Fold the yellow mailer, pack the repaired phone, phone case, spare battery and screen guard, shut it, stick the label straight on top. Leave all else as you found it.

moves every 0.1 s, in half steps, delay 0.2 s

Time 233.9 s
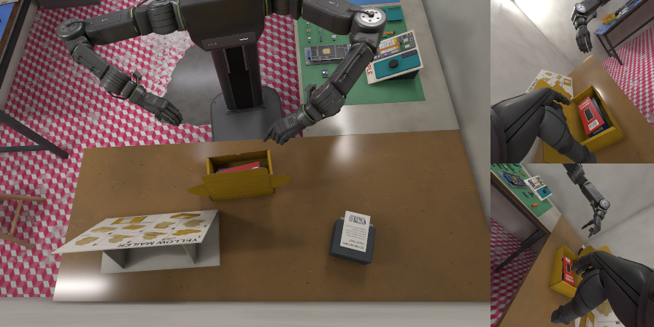C567 R410723385515596475595479477072t512497604i518581606m503582605r489582602l477582589e331692454 L502718360483598495595518527061t513511603i513410603m505463563r491466556l482468552e570686429

Rt500499500i499502500m500494499r500498500 Ll500500498
Rt500497500i497504500m500474492r500483497l501492503
Rt500494499i496506499m501462477r501460483l503468501
Rt500494499i496505498m502465466r502456463l506452482
Rm501481467r502472461l504462462 Ll500499499
Rm500494483r501491474l502484464
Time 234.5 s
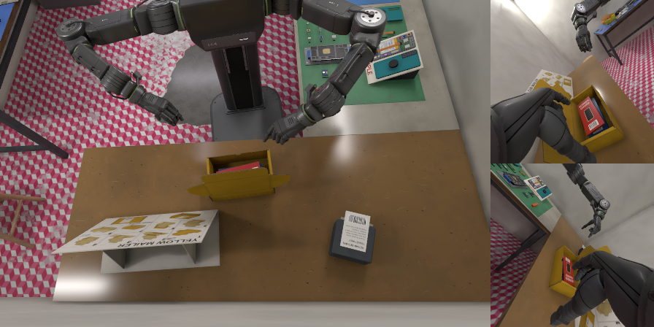C567 R410723385515596475595479477064t512494604i515586605m504556596r490561598l478570593e331692454 L502718360483598495595518527061t513511603i513410603m505463563r491466556l482468551e570686429

Rm500498494l500500481
Rm500499497l500502494
Rr500500498l500500496
Rl500500497
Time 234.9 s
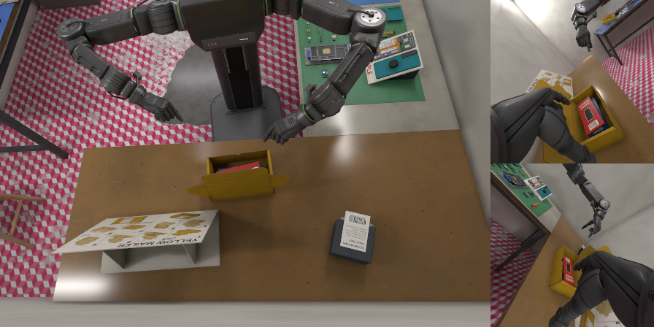C567 R410723385515596475595479477059t512490603i513586605m505537566r491534559l482532554e331692454 L502718360483598495595518527061t513511603i513410603m505463563r491466556l482467550e570686429

Rr500500498
Rr500500498
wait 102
R519488464490482495500t500505501i500494500 L499492492482512504500t499489502i499512502
R537480423481466488500t500510501i500489500 L498486480465526511500t499483502i499518502e498516496
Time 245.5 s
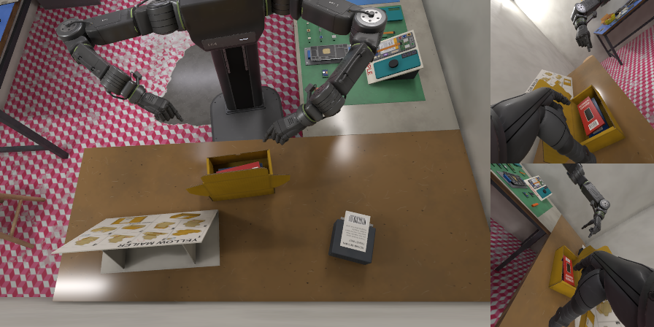C567 R410723385515596475595479477058t512490603i513586605m505536563r491533556l482533550e331692454 L502718360483598495595518527061t513511603i513410603m505463563r491466556l482467550e570686429

R550472390473452486500t500513501i500488500 L499482470450536518500t500484501i500516501e500530498
R555470378469448483500t500512500i500491500 L499484464444538519500t500494500i500501500e498534496
R555468376467448483500t500509500 L499482462442538521500t500495500i500505500m500500499r500500499
R557466376466448481500t500503500i500494500m500500499r500500499 L498482458444538519500t500497500i500503500m501500500
